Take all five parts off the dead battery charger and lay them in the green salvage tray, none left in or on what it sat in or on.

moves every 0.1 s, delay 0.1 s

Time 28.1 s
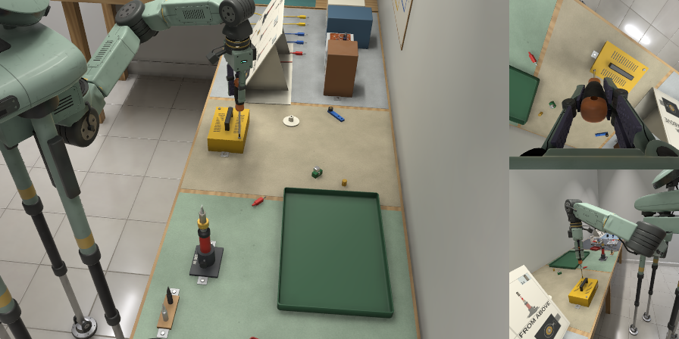C541 R490700561500600500451500587030e416668604

R501504500500440500500
R501504500500437501500e492484496
R501504501500437501500e492485496
R500504501500439500500e496494499
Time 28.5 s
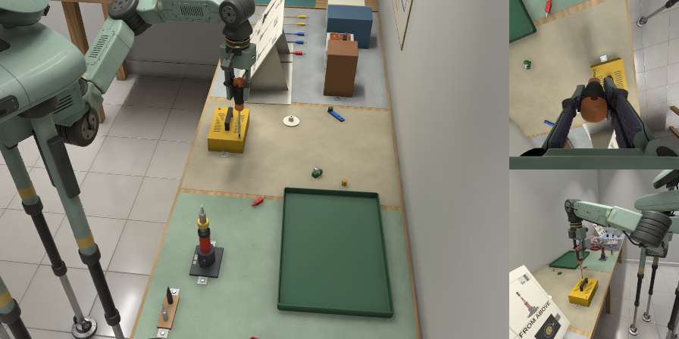C541 R490700561500600500402500518030e413660601

R500504501500439500500e498500501
R500504501500438501500e499500500
R500504501500437501500e500502501
R500504500500437500500e500502501
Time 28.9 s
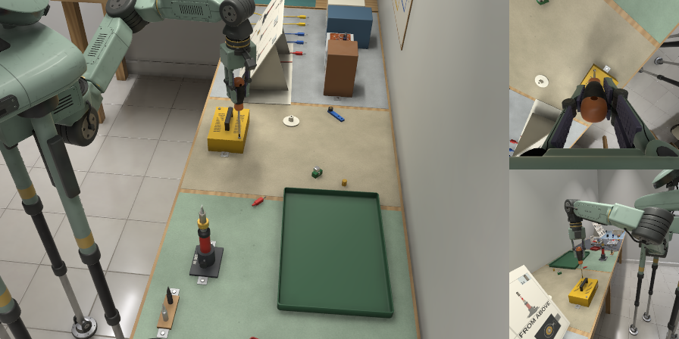C541 R490700561500600500424500435030e412660601

R500504500500439500500e500502501
R500504500500438500500e500503501
R500504500500437500500e499501501
R500504500500438500500e500503502
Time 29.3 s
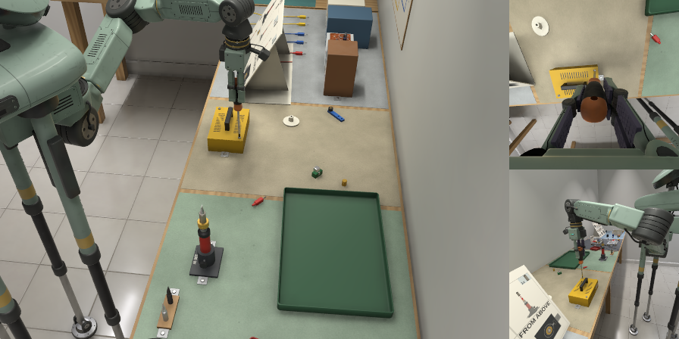C541 R490700561500600500492500400030e412660601

R499504500500439500500e498499501
R500504500500438500500e499501501
R500504499500438500500e499500500
R500504499500437501500e500500500
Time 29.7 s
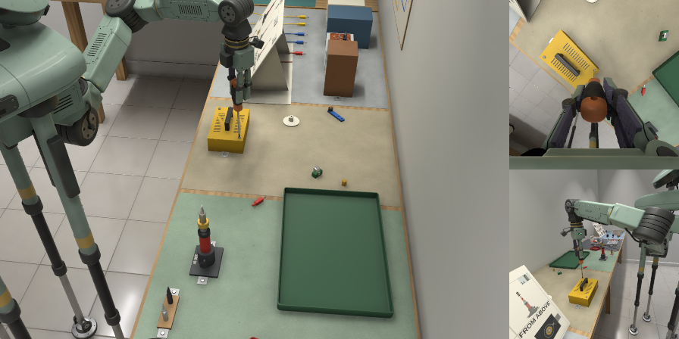C541 R490700561500600500572500430030e412660602

R500504499500438500500e501504502
R500504500500437500500e500502501
R501504500499437500500e497494498
R501504500499441500500e499498499
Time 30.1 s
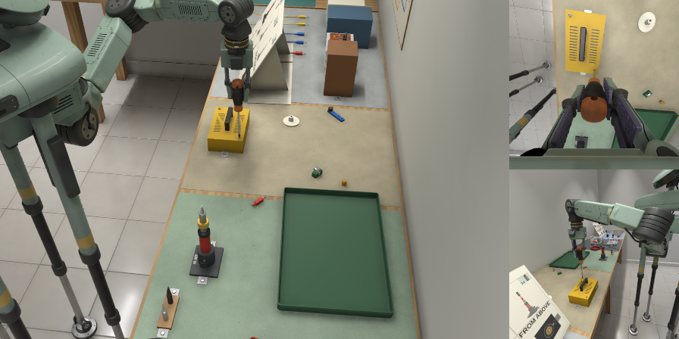C541 R490700561500600500599500512030e412660601

R500504499500463500500e502505502
R500504500500485500500
hold
hold
